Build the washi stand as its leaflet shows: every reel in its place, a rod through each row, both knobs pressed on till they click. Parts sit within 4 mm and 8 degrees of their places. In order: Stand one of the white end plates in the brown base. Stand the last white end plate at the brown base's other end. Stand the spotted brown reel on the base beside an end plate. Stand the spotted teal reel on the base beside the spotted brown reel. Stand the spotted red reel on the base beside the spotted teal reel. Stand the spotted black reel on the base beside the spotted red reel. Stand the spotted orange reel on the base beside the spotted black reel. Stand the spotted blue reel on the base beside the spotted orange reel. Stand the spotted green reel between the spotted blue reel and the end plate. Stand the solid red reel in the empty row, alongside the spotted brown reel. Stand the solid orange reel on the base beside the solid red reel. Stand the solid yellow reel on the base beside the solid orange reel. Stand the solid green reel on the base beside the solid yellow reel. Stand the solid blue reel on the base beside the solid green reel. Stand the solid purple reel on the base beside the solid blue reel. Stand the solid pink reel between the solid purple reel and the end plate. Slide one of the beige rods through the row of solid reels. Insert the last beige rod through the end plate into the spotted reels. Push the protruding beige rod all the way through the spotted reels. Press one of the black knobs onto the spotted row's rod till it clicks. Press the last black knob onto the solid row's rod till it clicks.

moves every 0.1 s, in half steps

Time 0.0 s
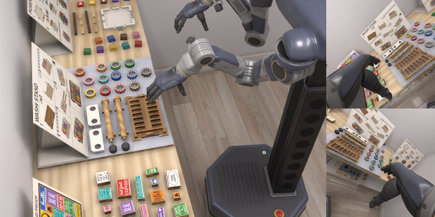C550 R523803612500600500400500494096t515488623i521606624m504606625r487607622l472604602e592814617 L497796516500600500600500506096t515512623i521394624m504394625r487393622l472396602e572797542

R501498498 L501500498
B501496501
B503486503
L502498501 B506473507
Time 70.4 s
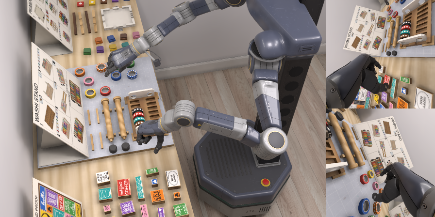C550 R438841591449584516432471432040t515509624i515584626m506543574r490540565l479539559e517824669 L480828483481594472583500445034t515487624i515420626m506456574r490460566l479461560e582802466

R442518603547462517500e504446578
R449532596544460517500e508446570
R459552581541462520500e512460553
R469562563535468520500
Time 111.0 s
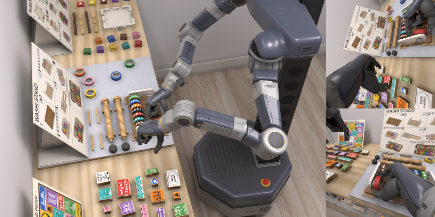C550 R485856532503579439402489482027t515518624i515575626m507545562r490543556l478542551e523836645 L480828483481594472583500445034t515487624i515420626m506456574r490460566l479461560e582801466

R503492503t500497500i500503500
R502478504502498501500t501497500i501504500
R495464509506496505500t500493500i500508500m500499503r500499502l500499501
R477450520520484517500i500507500m500499506r500497503l501497503
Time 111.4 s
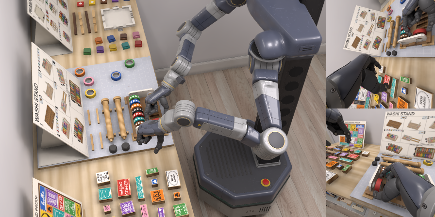C550 R485851533502580440403488480034t516514624i516579626m507545563r490543556l478542551e521834644 L480828483481594472583500445034t515487624i515420626m506456574r490460566l479461560e582801466

R459442536533474529500m500500507r500498506l500499504e433432519
R437450557542468534500t500498500m500500506r500499504l500499503e430416535
R421464572546466535500m500500505l500501504e441414547
R411478581545470534500m500499504r500500502l501499504e457420550
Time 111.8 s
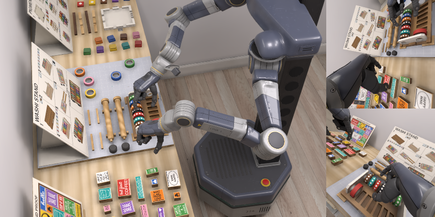C550 R471842545492594466415475453040t515509624i515584626m507544571r490540561l478540556e507818652 L479828483481594472583500445034t515487624i515420626m506456574r490460566l479461560e582801466

R408490584543472530500r500500502l501499504e469428548
R408498584540472527500r500500502e479434545
R408500584537472527500r500500502e486440544
R407498586533472526500m500500501r500500502
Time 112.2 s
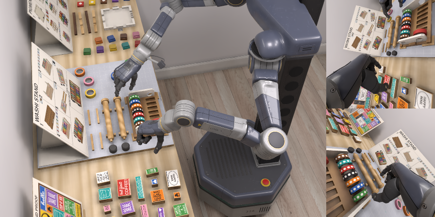C550 R450841564475596493433477429040t515509624i515584626m507543574r490540564l479539559e502803662 L479828483481594472583500445034t515487624i515420626m506456574r490460566l479461560e582801466

R408498587530472523500r500500502
R408500587523472522500
R408500587520472523500e504470530
R411500587516474522500e505476525
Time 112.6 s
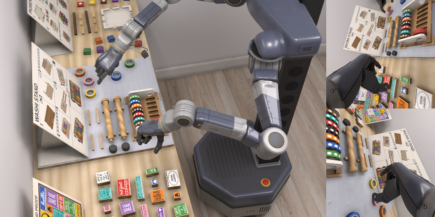C550 R428841583459591504453483413040t515509624i515584626m507543574r490540566l479539560e502795670 L480828483481594472583500445034t515487624i515420626m506456574r490460566l479461560e582801466

R415500585513476522500
R422512578513476522500
R427522572516474524500
R436534564519472527500
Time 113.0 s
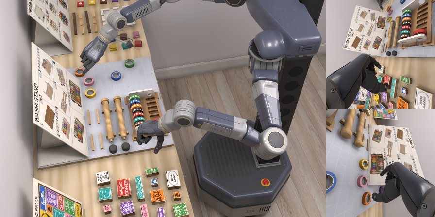C550 R409843601444582504473486405040t515509624i515584626m507543574r490540566l479539560e504798672 L480828483481594472583500445034t515487624i515420626m506456574r490460566l479461560e582802466

R447552555525470529500
R460562542525474529500
R478552526517482520500
R492534512509490511500
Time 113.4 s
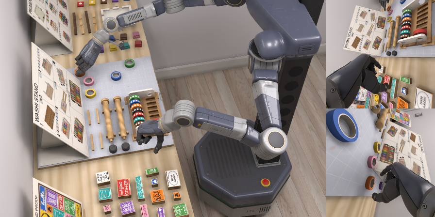C550 R399855610429570504492498400040t515509624i515584626m507543574r490540566l479539560e505808665 L479828483481594472583500445034t515487624i515420626m506456574r490460566l479461560e582802466

R502516504
R504504501
R502496501502500501500
hold
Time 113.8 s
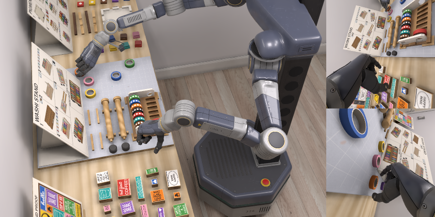C550 R399857611427568504494500400040t515509624i515584626m507543574r490540566l479539560e506809664 L480828483481594472583500445034t515487624i515420626m506456574r490460566l479461560e582801466

hold
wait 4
R502496501
hold
hold
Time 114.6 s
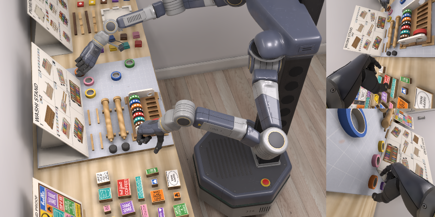C550 R398857611427568504494500400040t515509624i515584626m507543574r490540566l479539560e505809664 L479828483481594472583500445034t515487624i515420626m506456574r490460566l479461560e582801466

R504488501
R506472502e497484513
R510448504e495470524
R516428503e498464533
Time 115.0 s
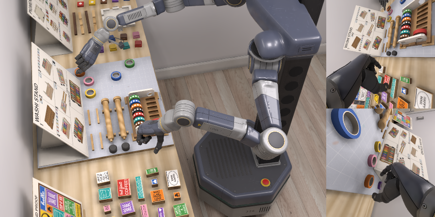C550 R399851611427568505494500400040t515509624i515584626m507543574r490540566l479539560e505806668 L479828483481594472583500445034t515487624i515420626m506456574r490460566l479461560e582802466

R520422504e501462535
R522426506e504466532
R517444504e502472523
R511466502
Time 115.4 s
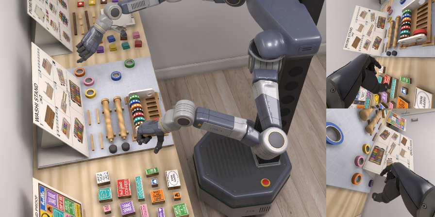C550 R403835611427568504494500400040t515509624i515584626m507543574r490540566l479539560e506798675 L480828483481594472583500445034t515487624i515420626m506456574r490460566l479461560e582802466

R506486502
R503494503
hold
hold
hold
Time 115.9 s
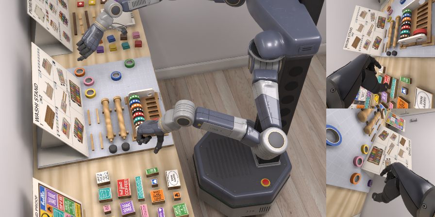C550 R403834612427568504494500400040t515509624i515584626m507543574r490540566l479539560e506797676 L479828483481594472583500445034t515487624i515420626m506456574r490460566l479461560e582802466

R498510499500498500500
R493524499500496500500
R489546498499494502500
R483566498499492502500
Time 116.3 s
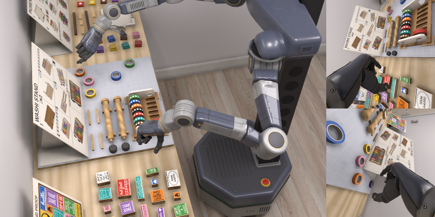C550 R402839611427568502497500400040t515509624i515584626m507543574r490540566l479539560e505801673 L480828483481594472583500445034t515487624i515420626m506456574r490460566l479461560e582802466

R483576498500490500500
R487572497500492500500
R494554498500496500500
R500534500
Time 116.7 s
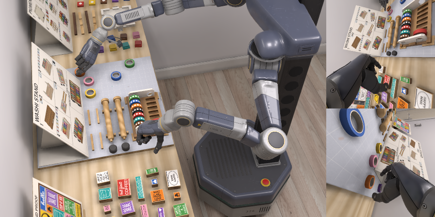C550 R398855610427569498502500400040t515509624i515584626m507543574r490540566l479539560e505809663 L479828483481594472583500445034t515487624i515420626m506456574r490460566l479461560e582802466

Re498498490
R503502503
hold
hold
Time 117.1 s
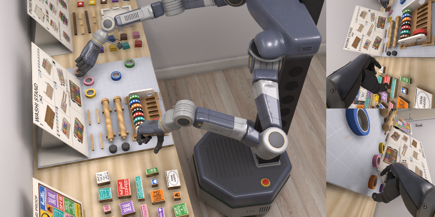C550 R398857610427568498502500400040t515509624i515584626m507543574r490540566l479539560e504808662 L480828483481594472583500445034t515487624i515420626m506456574r490460566l479461560e582801466

hold
R504508501502498501500t500505500i500495500
R504518501
R503522503t500505500
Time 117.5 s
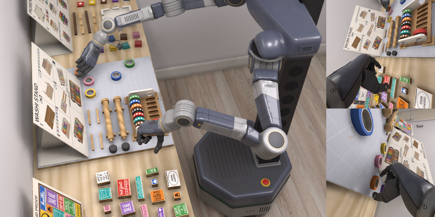C550 R398859610427568498503500400035t515512624i515580626m507543574r490540566l479539560e505809661 L480828483481594472583500445034t515487624i515420626m506456574r490460566l479461560e582801466

R503518503t500504500i500495500
R504510501t500503500i500495500
Rt500504500i500495500
Rt500504500i500495500
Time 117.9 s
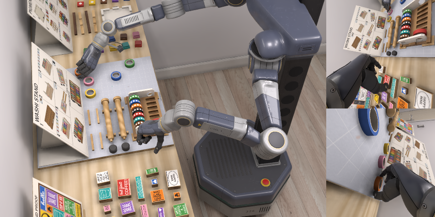C550 R398861610427568498503500400029t515516624i515576626m507543574r490540566l479539560e505811660 L480828483481594472583500445034t515487624i515420626m506456574r490460566l479461560e582801466

R503496503t500504500i500494500
R503484503498502499500t500499500i500499500
R505464497495504496500t501506499i501494499m500500499r500500499l500500499
R521432481486512485500t501512498i501488497m500500497r500500497l500500498
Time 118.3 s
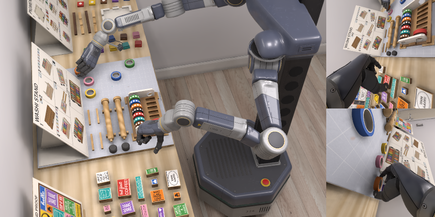C550 R399858610428569498502499400027t515516624i515574626m507543574r490540566l479539559e505810662 L479828483481594472583500445034t515487624i515420626m506456574r490460566l479461560e582801466

R540412466477522475500t501517497i502484496l501500497e499460550
R563420449472524468500m500500497r500500497e499456550
R580440435471522464500t501517497i502485497m500500497r500500497l501501497e501462538
R590466424472518465500m500500497e502472525
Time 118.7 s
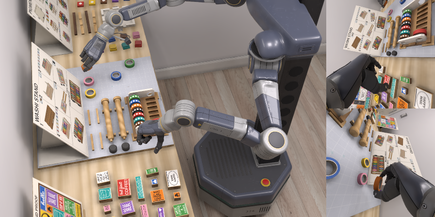C550 R412842599444583494483482403025t515518624i515573625m507543570r490540562l479539556e505801673 L480828483481594472583500445034t515487624i515420626m506456574r490460566l479461560e582801466

R594486420475516468500m500500497r500500497l500500498
R596494419478516468500m500500497r500500497l500500498
R596496419478518468500
R596498419478522468500m500500497r500501498l500501498e496508489
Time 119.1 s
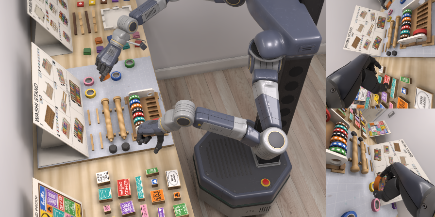C550 R433841581464592485466472410025t515518624i515573625m507544567r490540559l479540553e505797675 L479828483481594472583500445034t515487624i515420626m506456574r490460566l479461560e582801466

R598500418479526469500e498530477
R598500418479532469500
R596498419478536468500m500501498r500501499l500501499
R596498419478540468500
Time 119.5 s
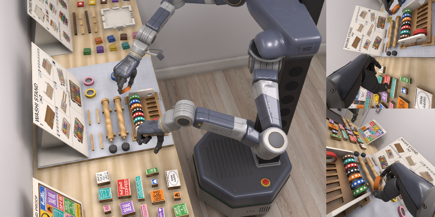C550 R456841562482595476440470426025t515518624i515573625m507544564r490541557l478541552e506806669 L480828483481594472583500445034t515487624i515420626m506456574r490460566l479461560e582801466

R595500421478544470500
R594508422475546468500m500501499r499501499l500501499
R590520427472546465500e528568421
R574534442471544467500e537562436
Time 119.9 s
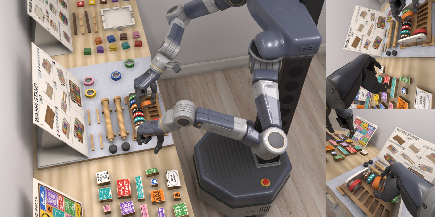C550 R477843544496592461413478457026t515518624i515573625m507545563r490542556l478542551e510822652 L480828483481594472583500445034t515487624i515420626m506456574r490460566l479461560e582801466

R555542458471540469500
R532540478480526477500
R515530492489512488500
R506514500495506496500
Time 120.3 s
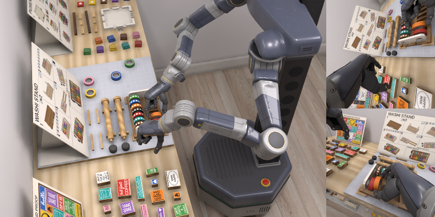C550 R485851537502585448403489479026t515518624i515573625m507545562r490542556l478542551e518832646 L480828483481594472583500445034t515487624i515420626m506456574r490460566l479461560e582801466

hold
R502500501
hold
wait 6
R499500504
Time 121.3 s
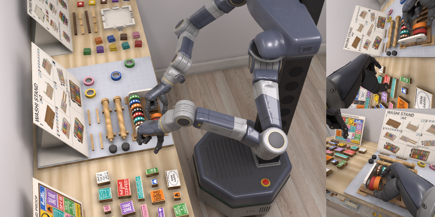C550 R485852537501585448403489480026t515518624i515573625m507545562r490542556l478542551e519833645 L480828483481594472583500445034t515487624i515420626m506456574r490460566l479461560e582801466

R497502503
R499504502
R502504501
R503502500
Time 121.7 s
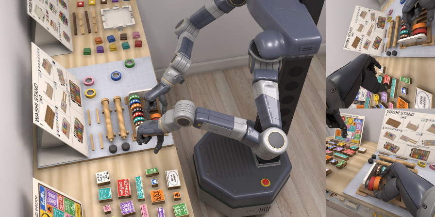C550 R484853537501585448403489480026t515518624i515573625m507545562r490542556l478542551e519833646 L479828483481594472583500445034t515487624i515420626m506456574r490460566l479461560e582801466

R501502498
R502502501498500499500
R502504504494500498500
R500506506489498498500
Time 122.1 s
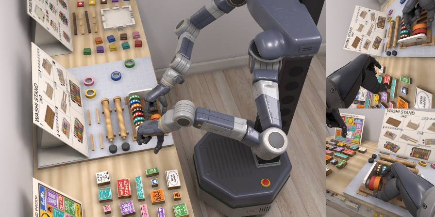C550 R484854537502584446403490480026t515518624i515573625m507545562r490542556l478542551e520834646 L480828483481594472583500445034t515487624i515420626m506456574r490460566l479461560e582801466

R501506508487498499500
R501506508489500498500
R500504506489500498500e511506515
R502502504
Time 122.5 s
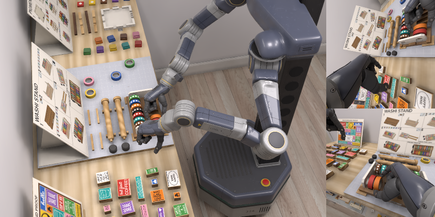C550 R484855538504579439403489480026t515518624i515573625m507545562r490542556l478542551e524836650 L480828483481594472583500445034t515487624i515420626m506456574r490460566l479461560e582801466

hold
hold
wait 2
Rt501508499i500492499
Rt501500500i500499500
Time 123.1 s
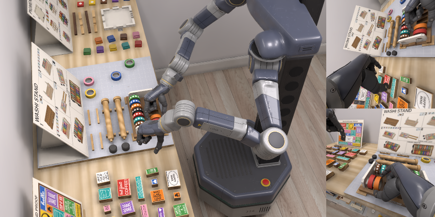C550 R484856538504579438403489480026t515518624i515573625m507545562r490542556l478542551e524836650 L480828483481594472583500445034t515487624i515420626m506456574r490460566l479461560e582801466

R503496503t500498500i500501500
R503492503t500497500i501502500
R500480503502498501500t499497500i500504500
R493464505506496505500t500493500i500509500m500499503r500499502l500499501
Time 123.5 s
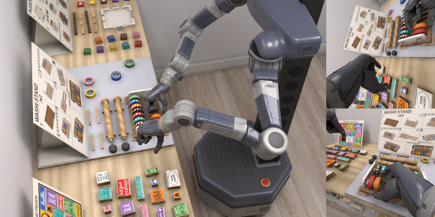C550 R484853538504579439403489480031t515515624i516576625m507545562r490542556l478542551e523836650 L480828483481594472583500445034t515487624i515420626m506456574r490460566l479461560e582801466

R477452514519490514500m500499506r501497503l501497503
R458446524534482525500i500506500r500499506l500499504
R436450534545478531500m500500506r500499504l500499503e422412504
R418464543549476535500m500500506r500500503l501499505e431408509
